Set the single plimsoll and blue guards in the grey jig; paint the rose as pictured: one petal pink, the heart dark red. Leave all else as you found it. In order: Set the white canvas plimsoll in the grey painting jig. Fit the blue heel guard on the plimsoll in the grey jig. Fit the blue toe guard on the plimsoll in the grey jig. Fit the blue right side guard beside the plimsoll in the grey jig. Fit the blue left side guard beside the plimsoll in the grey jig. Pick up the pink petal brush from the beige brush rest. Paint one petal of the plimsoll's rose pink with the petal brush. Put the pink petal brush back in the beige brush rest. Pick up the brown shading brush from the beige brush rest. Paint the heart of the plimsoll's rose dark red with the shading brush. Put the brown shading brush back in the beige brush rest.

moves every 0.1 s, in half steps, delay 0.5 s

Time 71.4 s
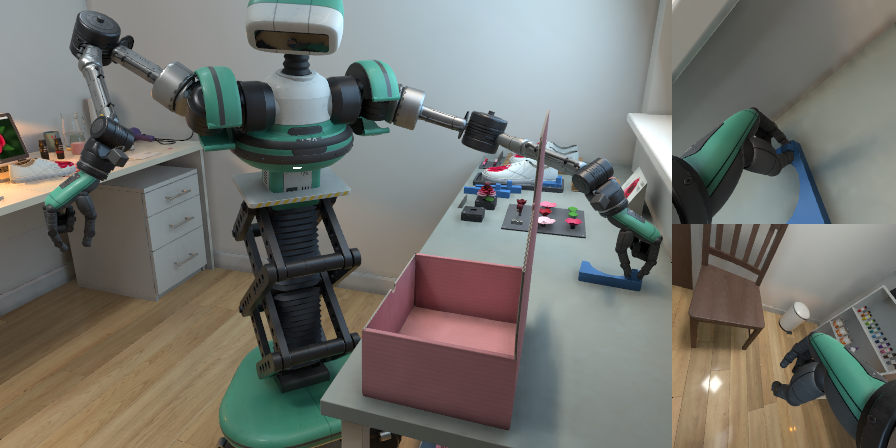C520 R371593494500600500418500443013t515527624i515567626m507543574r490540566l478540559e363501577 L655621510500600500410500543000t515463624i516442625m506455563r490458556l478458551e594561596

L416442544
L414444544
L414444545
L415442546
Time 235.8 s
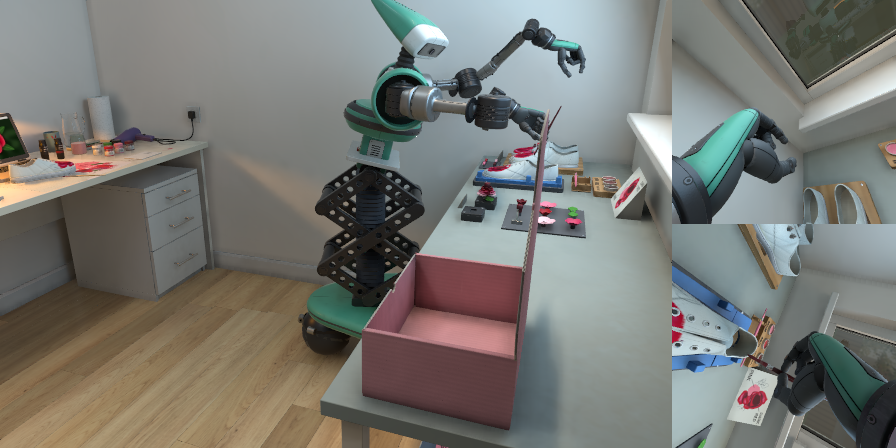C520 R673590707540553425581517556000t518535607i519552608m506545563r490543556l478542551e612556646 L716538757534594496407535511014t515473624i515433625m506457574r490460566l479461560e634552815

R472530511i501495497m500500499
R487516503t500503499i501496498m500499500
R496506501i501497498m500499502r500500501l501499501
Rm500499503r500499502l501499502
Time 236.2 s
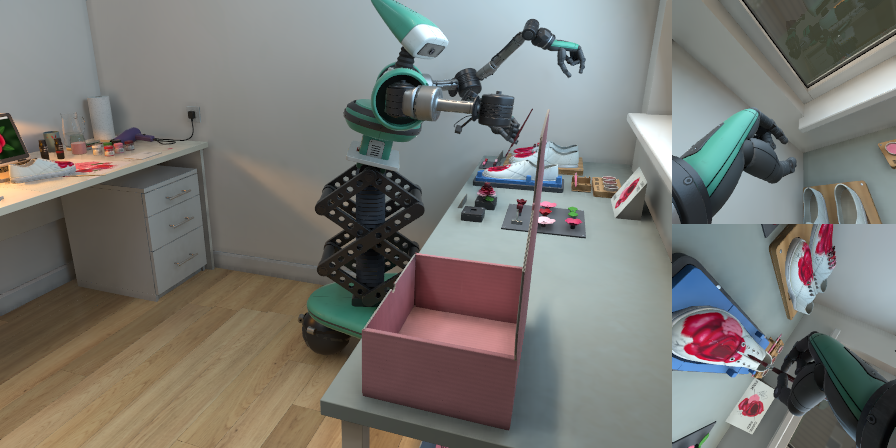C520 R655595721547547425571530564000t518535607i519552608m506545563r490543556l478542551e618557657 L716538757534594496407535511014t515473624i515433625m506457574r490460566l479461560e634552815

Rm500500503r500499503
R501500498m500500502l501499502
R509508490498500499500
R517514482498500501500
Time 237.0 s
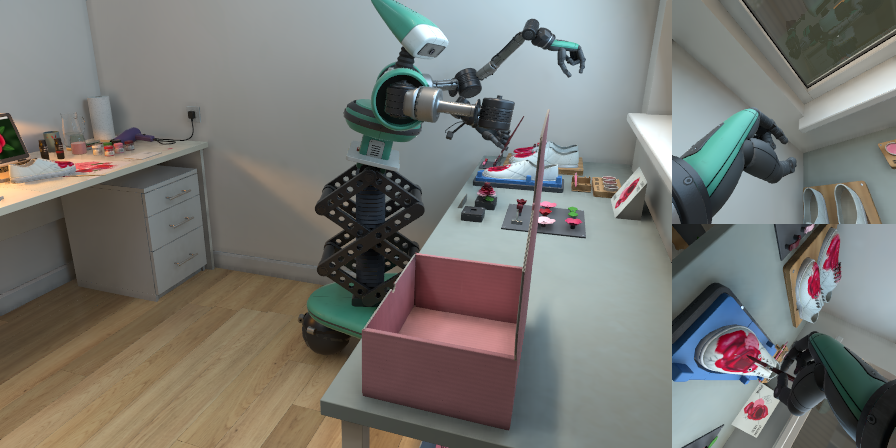C520 R650600724547547425570531564000t518535607i519552608m506544566r490542559l479540553e619560661 L716538757534594496407535511014t515473624i515433625m506457574r490460566l479461560e634552815

R514504493
R519498492
R520494493
R519496492
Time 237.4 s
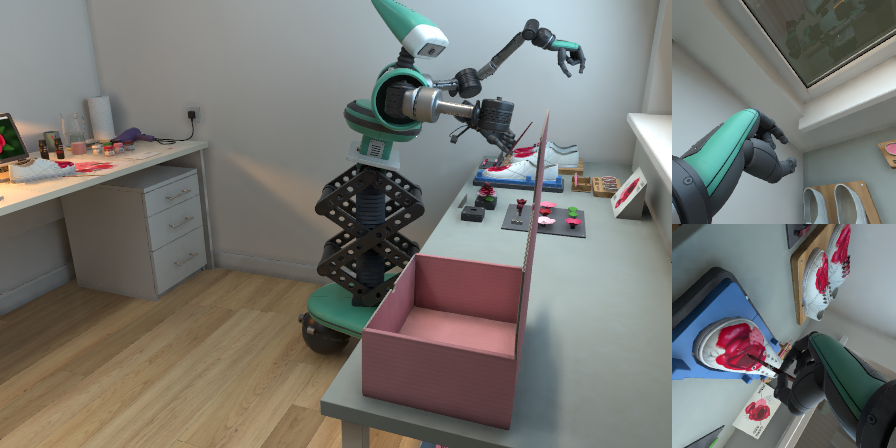C520 R654604719547546425570533564000t518535607i519553608m506544566r490542559l479540554e618561657 L716538757534594496407535511014t515473624i515433625m506457574r490460566l479461560e634552815

R516496494
R516494494
hold
hold
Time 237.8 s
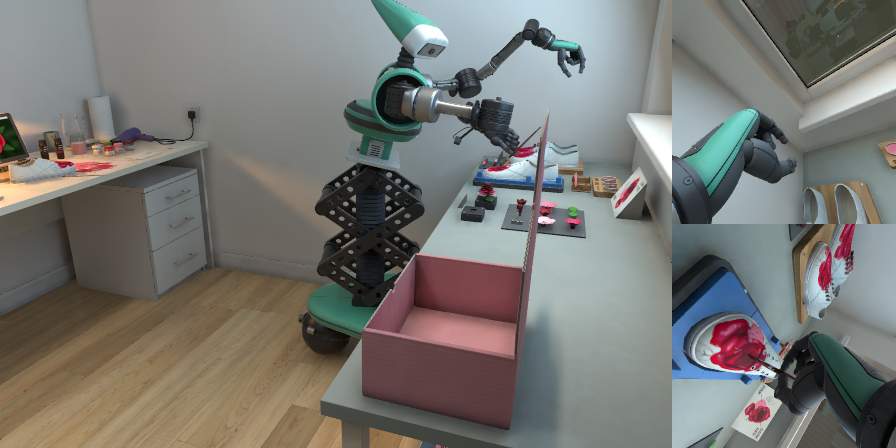C520 R657604718547546425570533564000t517535607i519553608m506544566r490542559l479540554e617561656 L716538757534594496407535511014t515473624i515433625m506457574r490460566l479461560e634552815

hold
hold
hold
hold
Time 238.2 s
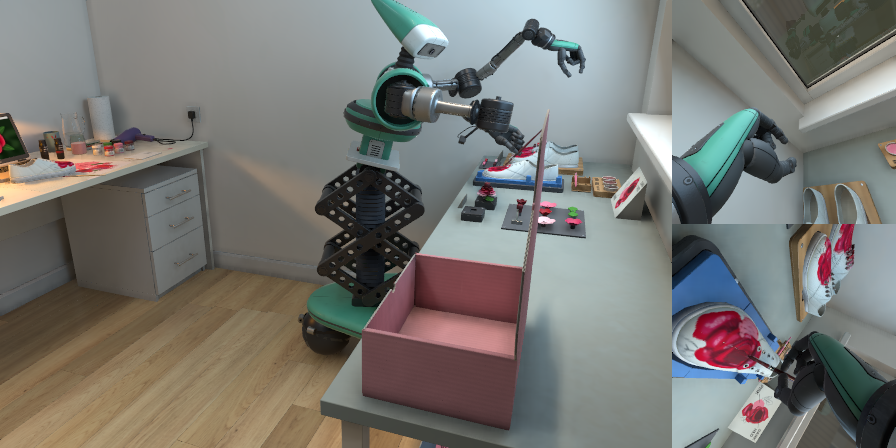C520 R661603717547546425570533564000t517535607i519553608m506544566r490542559l479540554e616560654 L716538757534594496407535511014t515473624i515433625m506457574r490460566l479461560e634552815

hold
R496502501
R493502504
R490502506
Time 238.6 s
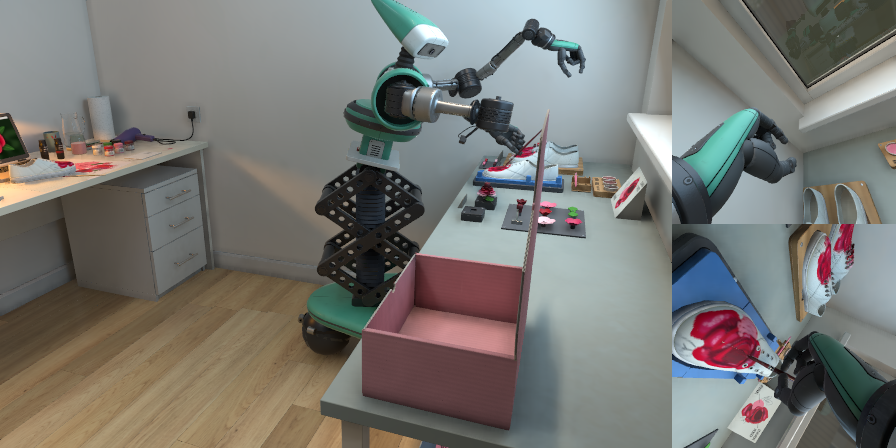C520 R661603717547546425570533564000t517535607i519553608m506544566r490542559l479540554e616560654 L716538757534594496407535511014t515473624i515433625m506457574r490460566l479461560e634552815

R486502507
R484504506
R484504506e504498507
R481502508
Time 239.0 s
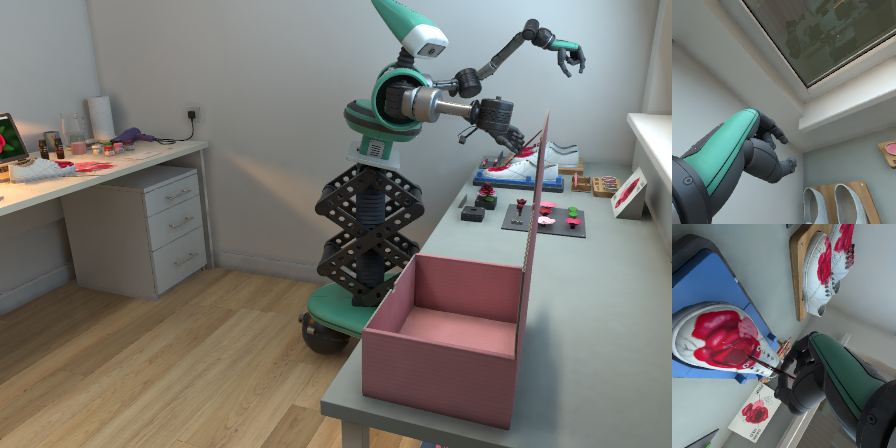C520 R660604717547546425570533564000t517535607i519553608m506544566r490542559l479540554e616560654 L716538757534594496407535511014t515473624i515433625m506457574r490460566l479461560e634552815

R481502508
R493500504498504499500
R504498501
R513498499
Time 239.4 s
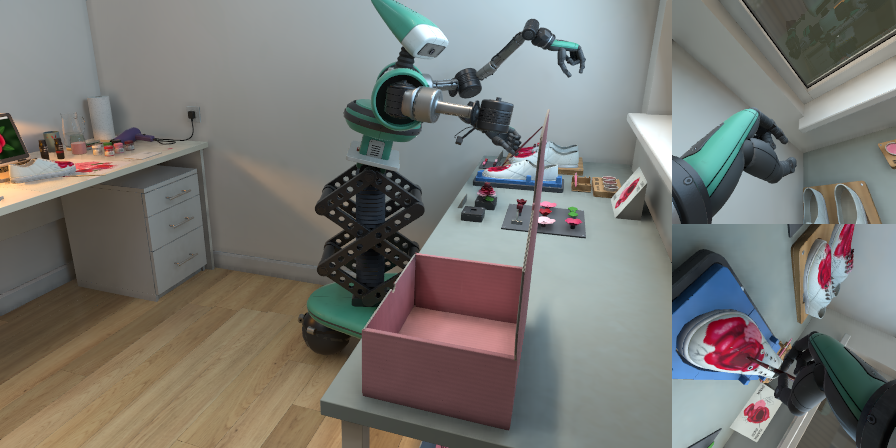C520 R657604718547546425570533564000t517535607i519553609m506544566r490542559l479540554e617561655 L716538757534594496407535511014t515473624i515433625m506457574r490460566l479461560e634552815

R516496496
R516496494
R516496494
R516496494
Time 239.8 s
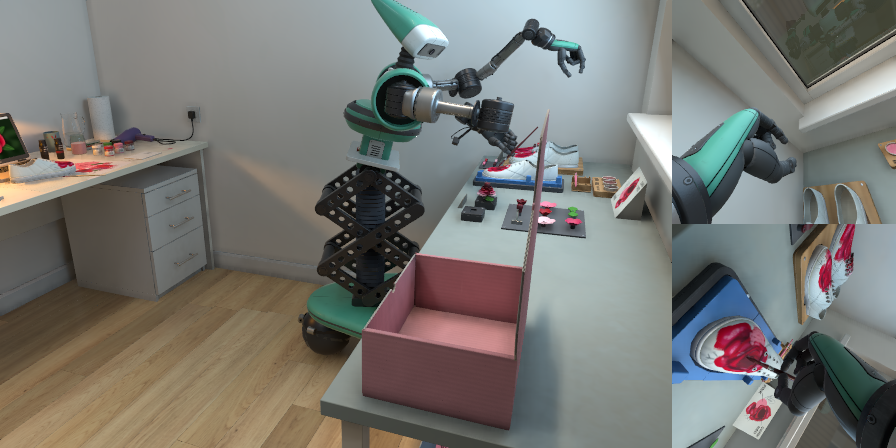C520 R655605719546546424571533563000t517535607i519553609m506544566r490542559l479540554e618561657 L716538757534594496407535511014t515473624i515433625m506457574r490460566l479461560e634552815

R514494495
hold
R499500502498502499500
R493502504
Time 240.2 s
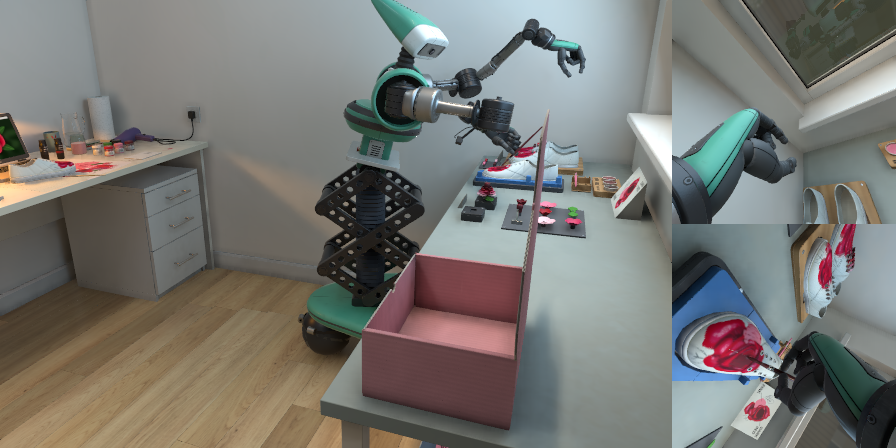C520 R658604718546546424571533562000t517535607i519553609m506544566r490542559l479540554e618561657 L716538757534594496407535511014t515473624i515433625m506457574r490460566l479461560e634552815

R488504505499502502500
R486504507499502502500
R484504506
R482504506
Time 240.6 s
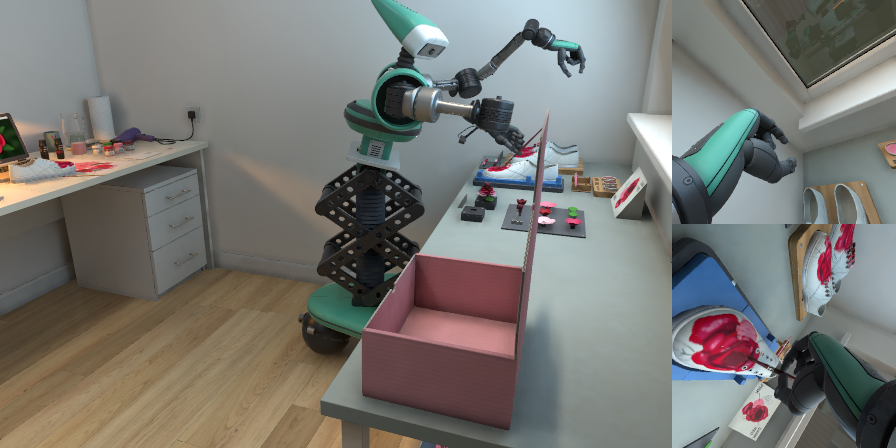C520 R660603718546546424571533562000t517535607i519553609m506544566r490542559l479540554e617560656 L716538757534594496407535511014t515473624i515433625m506457574r490460566l479461560e634552815

R484502506498502499500
R493500504
R506500502498504501500
R515498498
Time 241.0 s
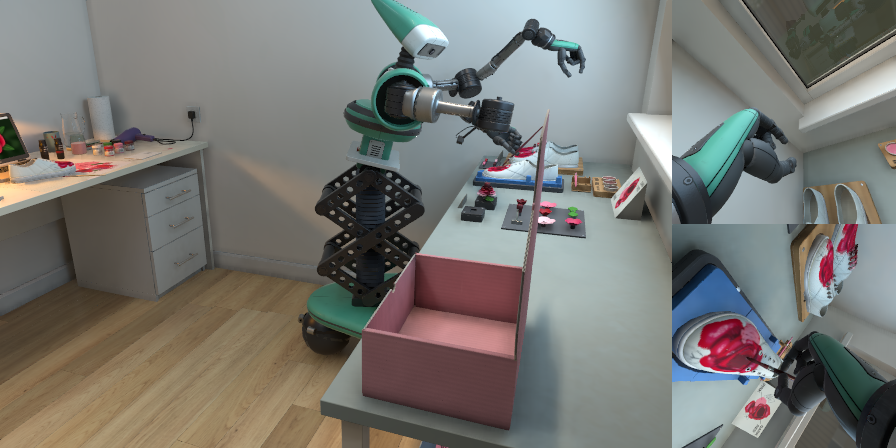C520 R658604719544545422572534561000t517535607i519553609m506544566r490542559l479540554e618561658 L716538757534594496407535511014t515473624i515433625m506457574r490460566l479461560e634552815

R518496494
R519494492501498498500
R516494494e498488493
R509496496
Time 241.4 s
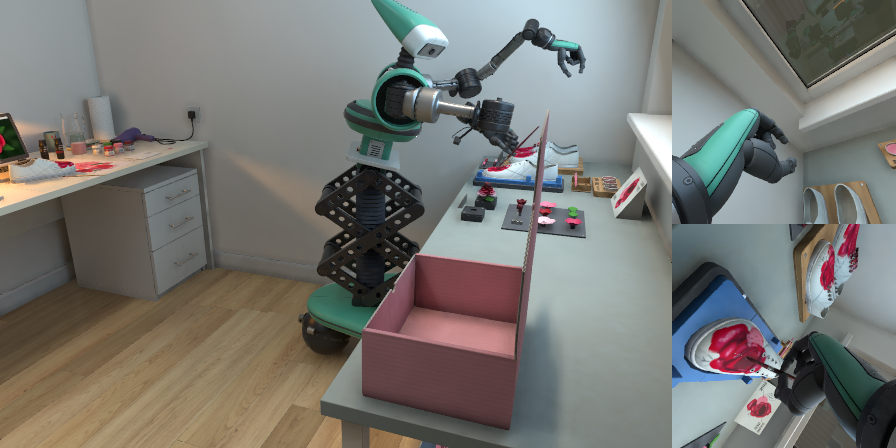C520 R656605720543544422572535560000t517535607i519553609m506544566r490542559l479540554e619562660 L716538757534594496407535511014t515473624i515433625m506457574r490460566l479461560e634552815

hold
R500500500
hold
hold
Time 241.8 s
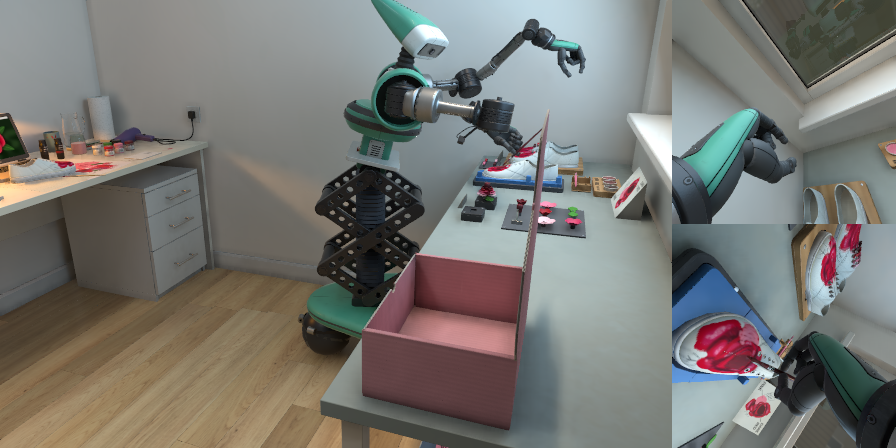C520 R660604719543544421573535559000t517535607i519553609m506544566r490542559l479540554e619561659 L716538757534594496407535511014t515473624i515433625m506457574r490460566l479461560e634552815

R502498501502498501500
hold
R496500501
R487504503
